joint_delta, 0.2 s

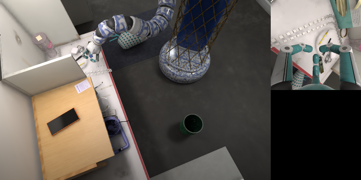R joints 40 10 -21 26 -45 -32 56, 758 -591 850, 39 -41 -82, -34 -90 28, 21, tips 0 -18 132, 16 9 132, -16 9 132. Torso joints 523. Camera 1192 -3 1821, -33 -19 -92, -41 91 -4

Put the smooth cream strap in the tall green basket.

R560516500462523512580500t500499500i500500500m500500500
